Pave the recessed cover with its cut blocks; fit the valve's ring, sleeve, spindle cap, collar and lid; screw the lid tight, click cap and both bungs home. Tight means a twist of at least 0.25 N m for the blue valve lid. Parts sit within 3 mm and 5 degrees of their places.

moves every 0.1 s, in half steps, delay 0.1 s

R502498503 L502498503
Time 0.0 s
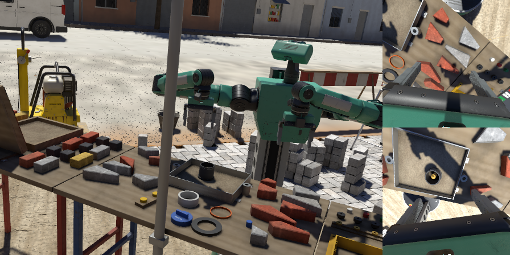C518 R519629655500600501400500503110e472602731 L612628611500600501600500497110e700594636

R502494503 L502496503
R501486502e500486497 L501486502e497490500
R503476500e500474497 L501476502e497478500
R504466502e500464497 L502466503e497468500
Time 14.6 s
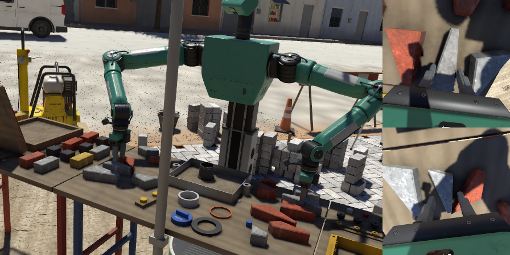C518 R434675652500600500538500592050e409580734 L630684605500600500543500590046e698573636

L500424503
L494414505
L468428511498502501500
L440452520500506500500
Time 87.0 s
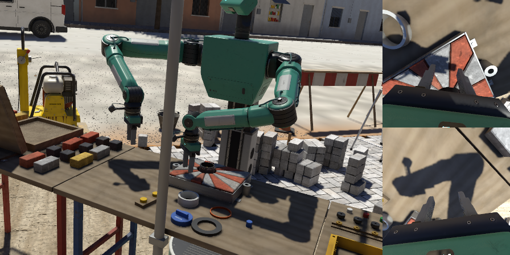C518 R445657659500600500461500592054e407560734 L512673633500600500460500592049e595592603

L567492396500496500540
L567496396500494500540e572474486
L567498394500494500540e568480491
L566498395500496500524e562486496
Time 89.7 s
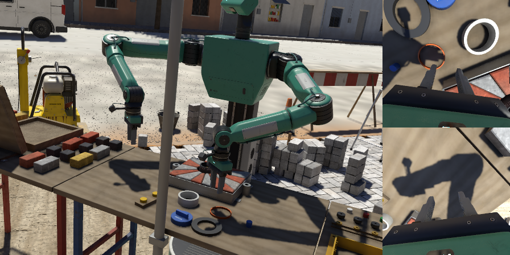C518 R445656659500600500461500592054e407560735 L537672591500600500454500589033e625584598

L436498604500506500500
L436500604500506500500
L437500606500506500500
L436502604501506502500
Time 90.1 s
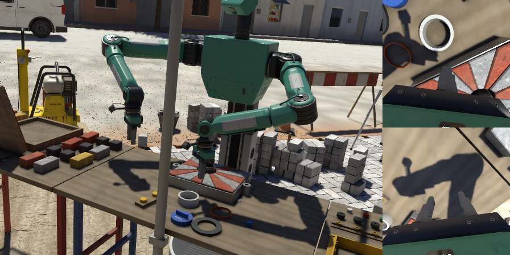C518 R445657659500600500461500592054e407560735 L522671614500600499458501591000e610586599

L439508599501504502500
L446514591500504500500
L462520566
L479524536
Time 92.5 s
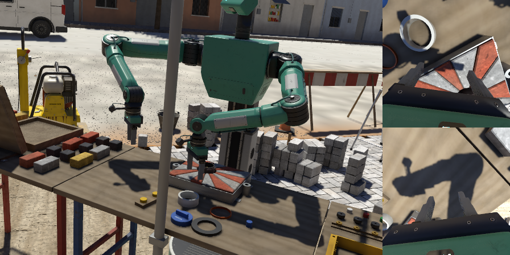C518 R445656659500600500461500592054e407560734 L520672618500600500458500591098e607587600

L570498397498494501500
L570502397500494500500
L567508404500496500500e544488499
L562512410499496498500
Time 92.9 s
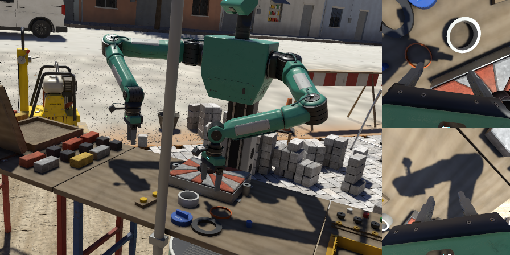C518 R445656659500600500461500592054e407560735 L535672595500600500454499589098e623585598

L546518435
L526524465
L513516485
L505504496
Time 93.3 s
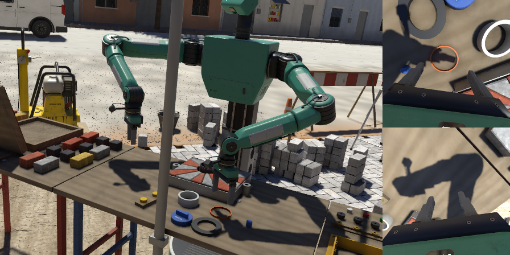C518 R445656659500600500461500592054e407560735 L544676580500600500453500588098e629584599

hold
hold
R519500485 L501516502
R539500465 L501536502
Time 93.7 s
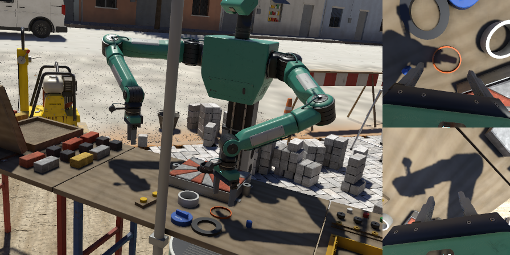C518 R445656659500600500461500592054e407560735 L545677579500600500453500588098e629585599

R558500444 L501552502
R569504435 L503556500
R560508447e527506417 L503546500
R542510466 L501530502
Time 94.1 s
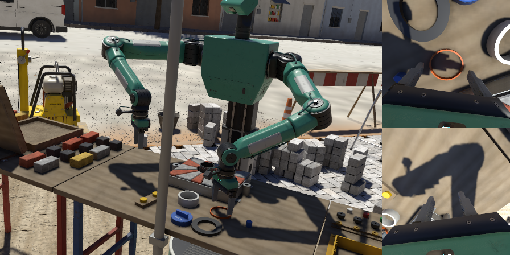C518 R457657648500600500461500592054e410562719 L545687579500600500453500588098e626590600

R519506485 L501512504
L501500504498498501482
hold
L501498502500500500500
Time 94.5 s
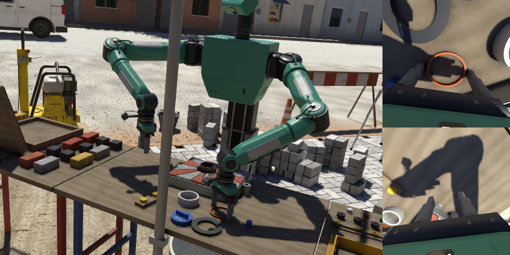C518 R462659643500600500461500592054e413563712 L545691579500600500452500588096e625593601

hold
L502496499
L501476502500500500496
L501452502
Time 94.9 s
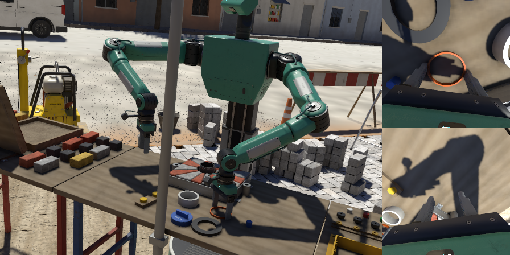C518 R462659643500600500461500592054e413563712 L545691579500600500452500588083e625592601

L501434502
L500424507
L497434525
L494454548
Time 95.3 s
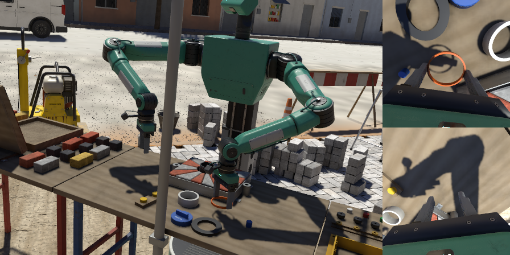C518 R462659643500600500461500592054e413563712 L545678579500600500452500588083e629586599

L489468578e499482496
L484476605
L483486616
L482492619
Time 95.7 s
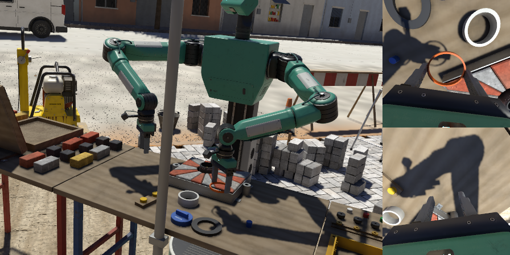C518 R462659643500600500461500592054e413563712 L542670595500600499452500588083e630582598

L482496619501500502500
L484496621
L482496619
L481496617e445520504
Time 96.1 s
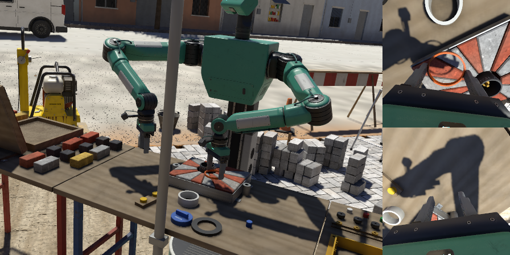C518 R462659643500600500461500592054e413563712 L538669621500600500452500588083e624586599

L483500616e439522506
L486502604
L489508581
L495512549
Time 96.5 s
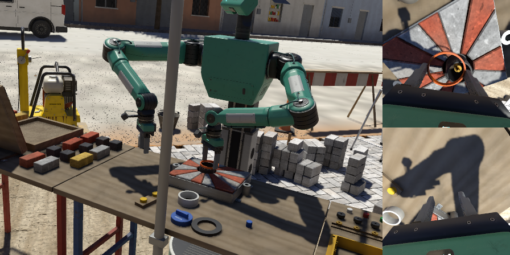C518 R462659643500600500461500592054e413563712 L534669646500600500452500588083e612591600

L499510526
hold
hold
hold
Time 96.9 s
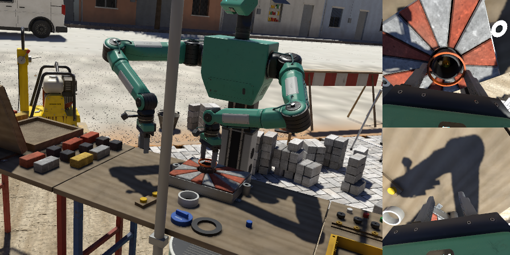C518 R462659643500600500461500592054e413563712 L533671653500600500452500588083e608594602

hold
hold
hold
R501498502
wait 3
L504510502
L504520502
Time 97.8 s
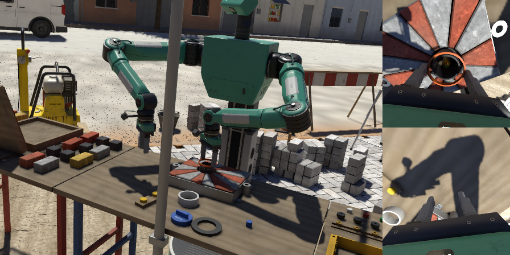C518 R462659643500600500461500592054e413563712 L533671653500600500452500588083e608594602

L504524502
L503522500
L503520500
L501514502
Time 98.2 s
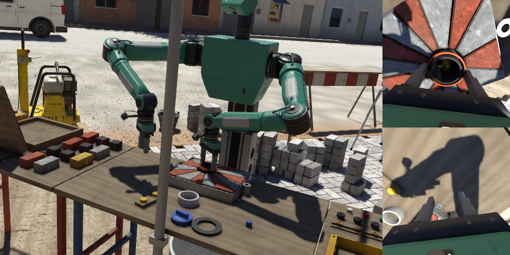C518 R462659643500600500461500592054e413563712 L533676653500600500452500588083e608597603

L501508502
L503502500500500500510
L503498500500500500508
hold
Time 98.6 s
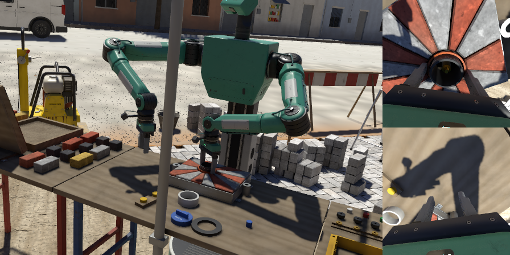C518 R462659643500600500461500592054e413563712 L533678653500600500452500588093e608598603

hold
L501496502
L501478502
L503458498
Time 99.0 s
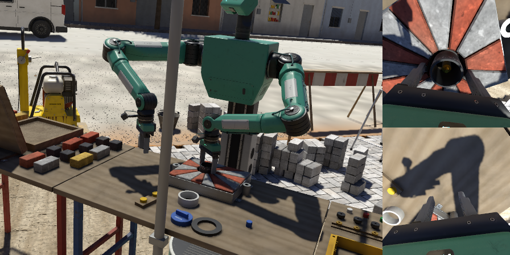C518 R462659643500600500461500592054e413563712 L533678653500600500452500588091e608598603

L509452483
R504498499498500501540 L518460464e529462485
R518502487500500503540 L529472433e552454483
R537506469501500502531 L539484405500500500460e575460486
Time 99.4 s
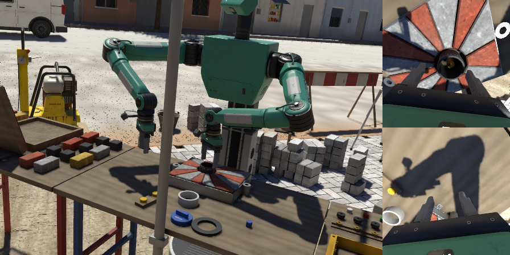C518 R462659643500600500461500592067e413563712 L535669649500600500452500588091e612592601

R560512447 L546494389500500500460e582468493
R575516433 L548500388500500500460e576470497
R583518424 L548504388500500500471
R586518422 L546504389
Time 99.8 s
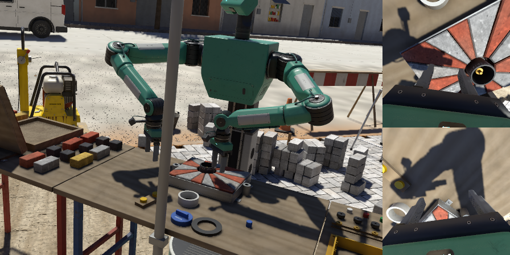C518 R473662633499600500461499592098e420566698 L544668626500600500452500588047e629584599

R585518423 L543502392
R585518423 L543502392
R585520420 L545502388
R582520423 L545502390
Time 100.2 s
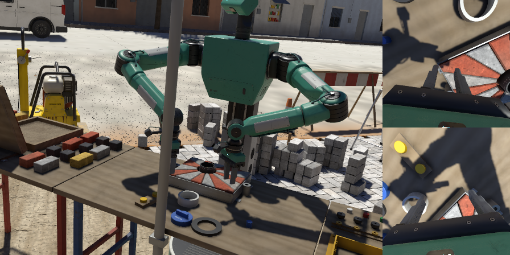C518 R492666615499600501461499592098e436572679 L553669601500600501452499588036e641580600

R581524425e594530436 L544504389
R573528434 L543506392
R551526451 L541512396e493500498
R528524474 L535520408
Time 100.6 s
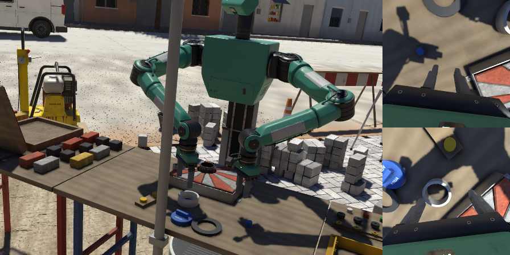C518 R511672598500600501461499592098e456579665 L563670576499600501452499588036e646579601

R510514490497502500500 L523524437
L515526466
L504514489
hold
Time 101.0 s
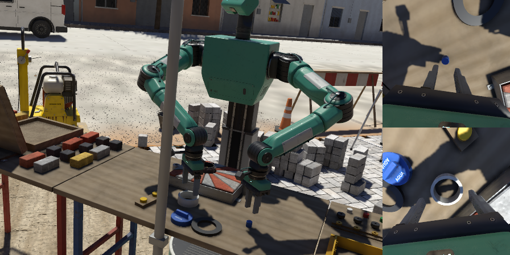C518 R515676594500600500462500592098e462582662 L569676560499600501452499588036e645581601

hold
L500498503
hold
R497498502
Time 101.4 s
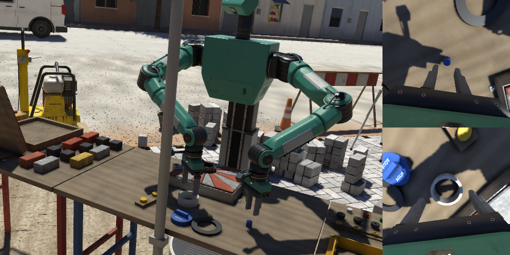C518 R515676594500600500461500592098e462582662 L570677560499600500452500588036e644581601

R495498504
hold
hold
hold
R500520503
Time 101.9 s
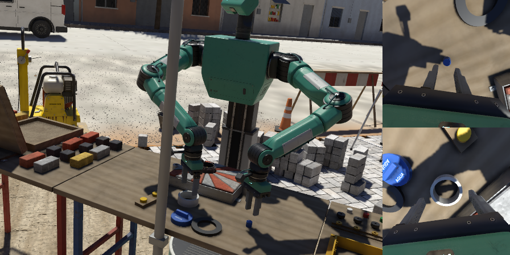C518 R514676594500600500462500592098e462582663 L570677560499600500452500588036e644581601

R500540503
R498542504
R498532504
R500516503
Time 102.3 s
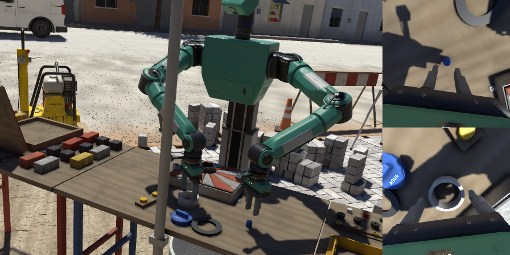C518 R514683594500600500461500592098e464586663 L570677560499600500452500588036e644581601

R500504503500500500482
hold
hold
R500498503500500500494
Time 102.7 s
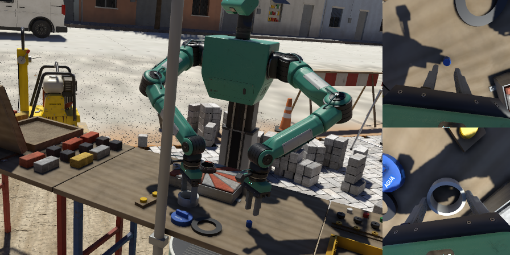C518 R514685594500600500462500592083e465588663 L570677560499600500452500588036e644581601

R500494503
R500476503
R500454503
R500438503
R502430509
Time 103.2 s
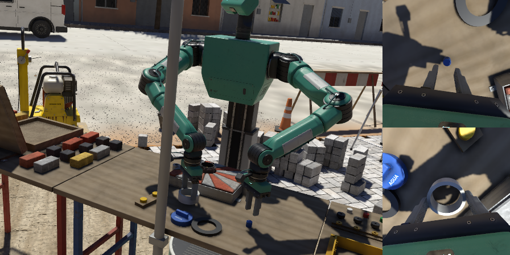C518 R514680594500600500461500592083e463585663 L570677560499600500452500588036e644581601

R508440527
R515454549
R524468575
R534476597
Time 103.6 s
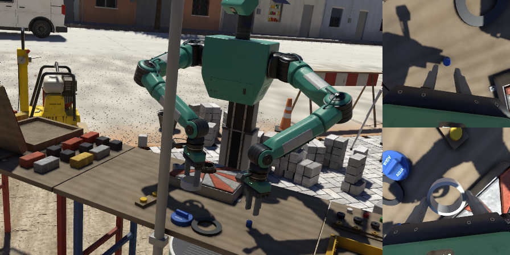C518 R516668600499600500461500592083e457577664 L570677560499600500452500588036e644581601

R536484611
R536490613e475484514
R538494612500500497500e483490511
R538494612
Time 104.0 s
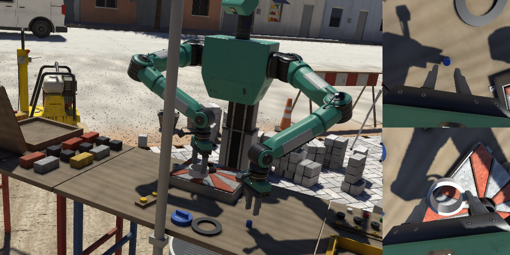C518 R523664622499600500461500592083e450572667 L570677560499600500452500588036e644581601

R535496609
R532498599
R525504576
R516508548
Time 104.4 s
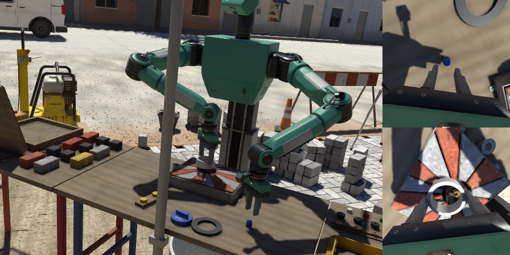C518 R531664645500600499461501592083e448572669 L570677560499600500452500588036e644581601

R507504525
hold
R500498503
hold
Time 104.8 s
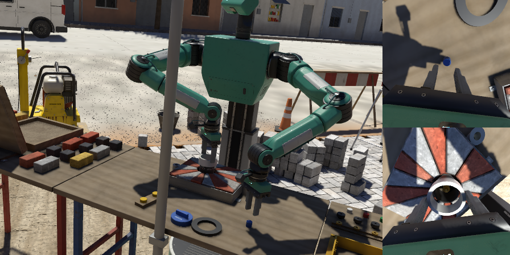C518 R533665651500600500461500592083e449574669 L570677560499600500452500588036e644581601

hold
hold
R497512502 L498514504
R496524501 L498532504
R497530502 L500544503
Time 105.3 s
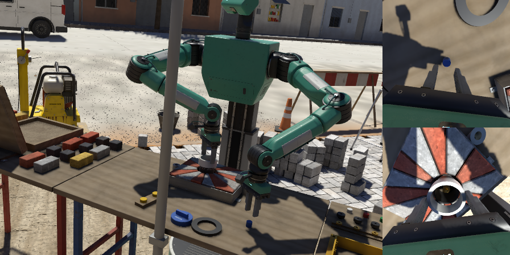C518 R533667651500600500461500592083e449575669 L569679560499600500452500588036e644582601

R500530503 L498548501499500498500
R500532503 L500540503
R500530503e508512497 L500526503
R498524504e506510498 L500510503
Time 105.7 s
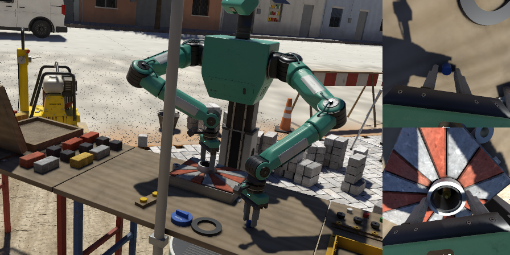C518 R533674651500600500461500592083e450579669 L569689560500600500452500588036e640587602

R500518503 L500502503500500500476
hold
R500502503
hold
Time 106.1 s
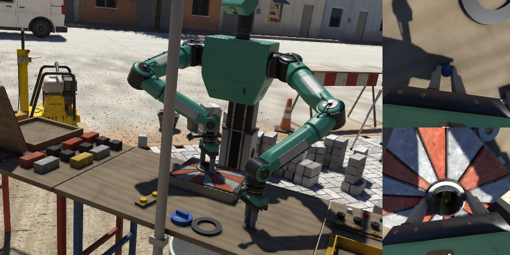C518 R533678651500600500461500592083e451581669 L569690560500600500452500588021e640588602

R500498503500500500510
R500498503500500500508
R498496504 L500492503
R497480502 L500474503
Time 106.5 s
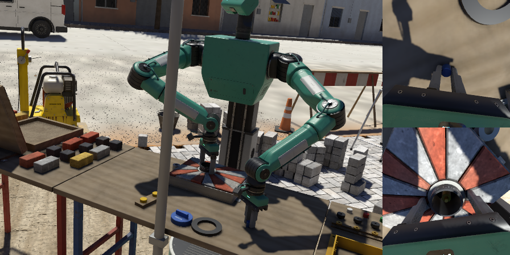C518 R533678651500600500461500592091e451581669 L569690560500600500452500588021e640588602

R494462499 L500452503
R477456490500502500500 L500432503
R455460481500504500500 L498422507
R428466464500510500500 L490430520
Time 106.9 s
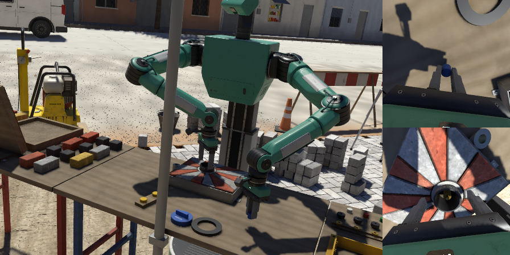C518 R529671649500600500462500593091e448577669 L570679560500600500452500588021e643584601

R406476453500516500500 L483448541
R400484451500520500500 L473468571e503482498
R397488450500520500500 L464478595e498486497
R398488449498522501500 L460486609
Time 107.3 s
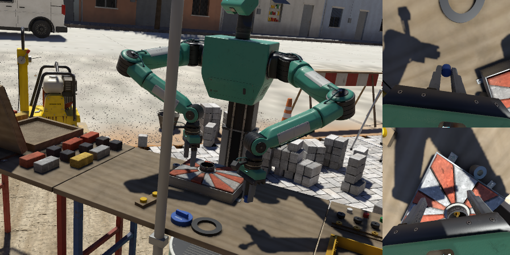C518 R510666639500600500474500597091e437571678 L565669571500600500452500588021e646578601

R397488448498524501500 L455492612
R396490449500522500500 L454496615
R397492450500522500500 L455498612
R398490449498522501500e485494519 L456498614
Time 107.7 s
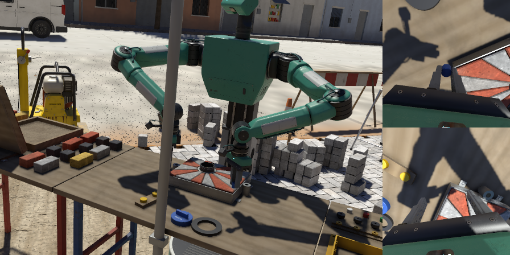C518 R487664626500600500491500600091e428568687 L555668596500600500452500588021e643578600

R398490449498520501500e490496513 L456496614
R402492451498518501500e495500506 L458496613
R412496457501514502500 L458498610
R433498465501508502500 L455498612501500502500e430524498
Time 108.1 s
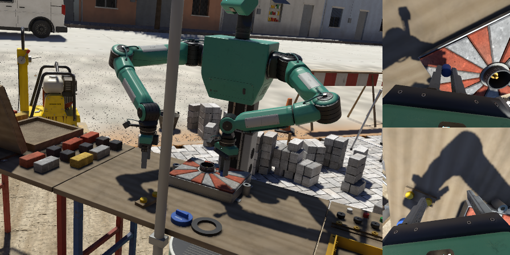C518 R465662615500600500506500600091e425567691 L546667620501600500452500588021e633582599

R457504480498504501500 L458498613e423524501
R481504492 L461500607e421526505
R494500499 L463504601
L473510576
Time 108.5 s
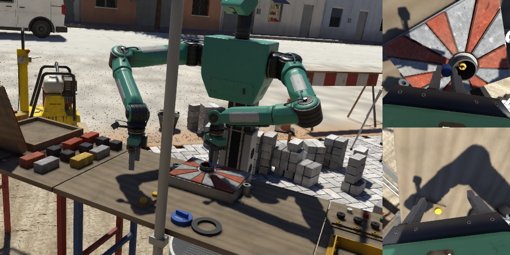C518 R457663610500600500509500600091e425568691 L536667644500600500452500588021e617588599

L484512545
L494510522
hold
R504498502
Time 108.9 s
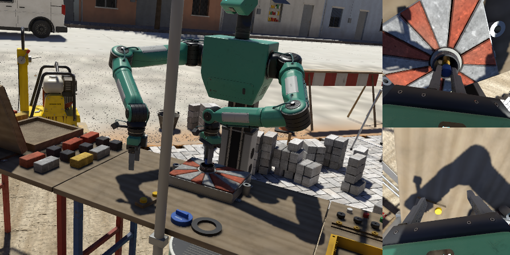C518 R457663610500600500509500600091e425568690 L533670653500600500452500588021e607593601

hold
hold
hold
R504498502
R506498501
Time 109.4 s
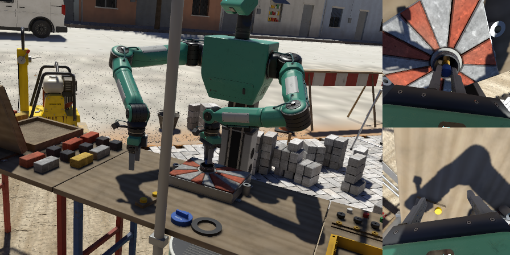C518 R457663611500600500509500600091e425568690 L533670653500600500452500588021e608593601

hold
hold
hold
L502512503498500501500
L504524502
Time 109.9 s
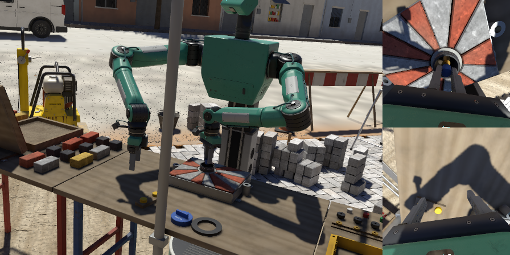C518 R457663610500600500509500600091e426568690 L533670653500600500452500588021e608593601

L503528500
L503526500
L501524502
L503528500
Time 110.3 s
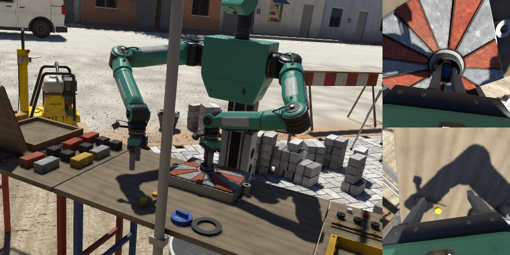C518 R457663610500600500509500600091e426568690 L533675653500600500452500588021e608596602

L501526502
L502528499
L502530499
hold
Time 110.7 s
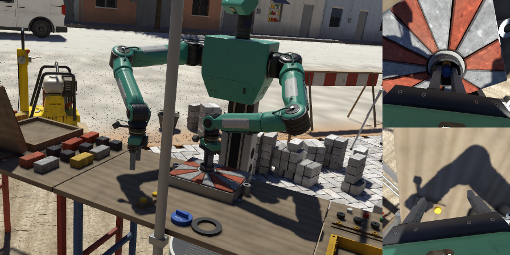C518 R458663611500600500509500600091e426568690 L533678653499600499453500588021e608598603

hold
hold
L503516500
L503508500
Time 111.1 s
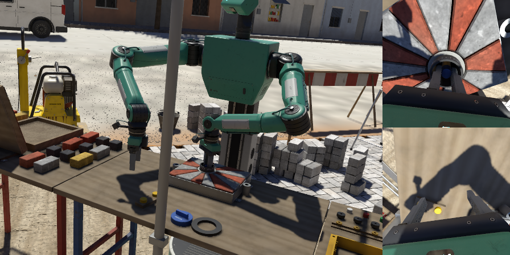C518 R457663611500600500509500600091e426569690 L533678653499600500453500588021e608598603

L503504500
L501500502499498498510
L501500502499498498508
L501500502500500500500
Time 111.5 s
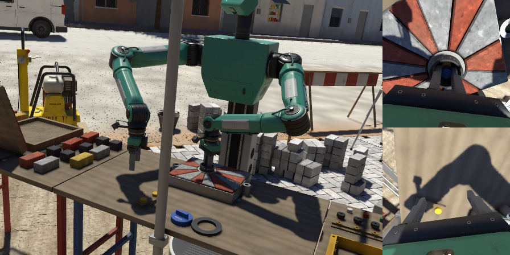C518 R457663610500600500509500600091e426569690 L533678653500600500452500588027e608598603

hold
L503494500
L503476500
L502458499e500472490
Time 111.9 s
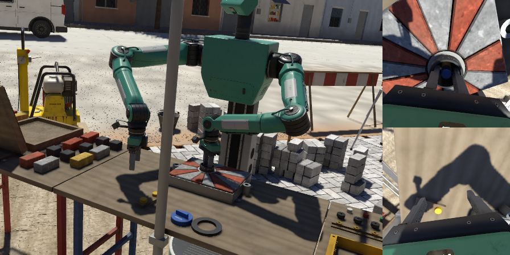C518 R457663610500600500509500600091e426568690 L533678653500600500452500588029e608598603

L502454486
L502460463500498500500
L504472432502496499500
L503482402500496500540
